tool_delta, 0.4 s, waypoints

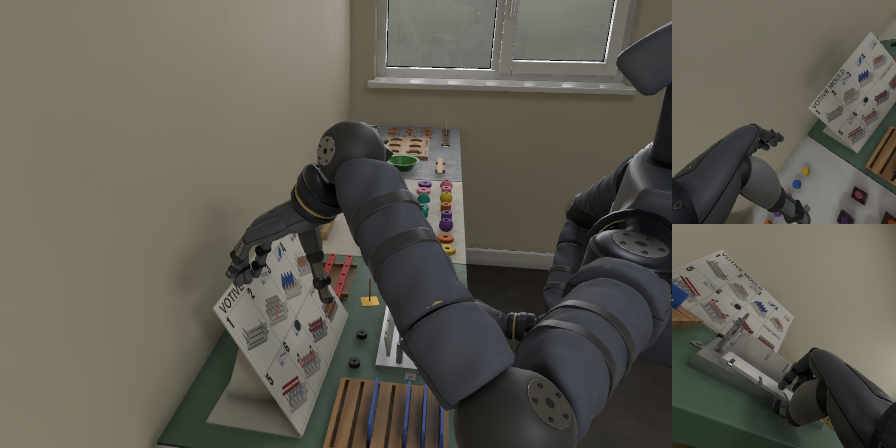R 250 787 1128, -69 67 28, -62 -74 25, 5, tips 15 32 125, 16 60 126, 6 43 74, -10 41 66, -21 39 60. L -66 386 671, 0 100 0, 85 0 -52, 96, tips 15 12 123, 21 -106 124, 4 -106 125, -13 -107 122, -28 -104 102. Base. Camera 813, 0 41 91, 100 1 0

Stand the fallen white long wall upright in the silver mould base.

R500502497500500500495t501503500i501492500m500500499r500500500l500500500 L500500500
